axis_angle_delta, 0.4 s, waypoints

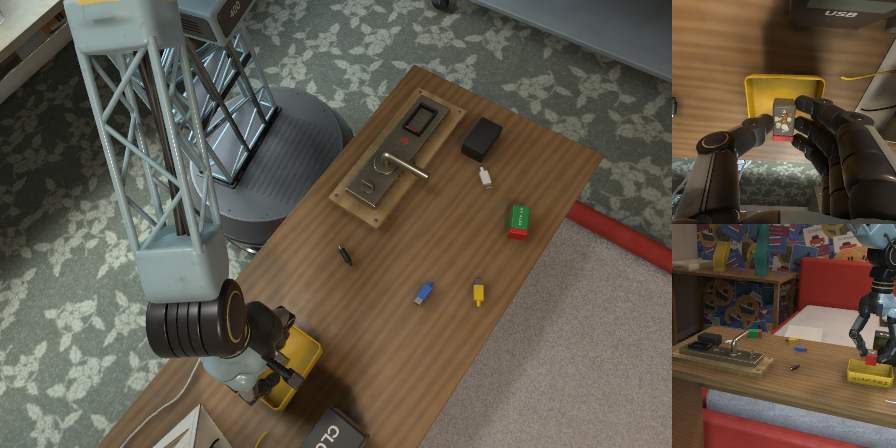R 507 -600 872, 0 0 -100, -20 -98 0, 24, tips 0 -25 175, 30 22 178, 0 23 178, -30 22 178. Camera 742 -608 1626, -27 31 -91, 90 42 -13

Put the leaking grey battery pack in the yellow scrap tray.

position: 1.1 0.3 -4.2; rotation: -0.31 0.42 0.85 0.9; gripper: 1.0; thumb: 0.0 2.2 -0.9; index: 0.0 -1.3 -0.4; middle: 0.0 -1.2 -0.4; ring: 0.0 -1.3 -0.4
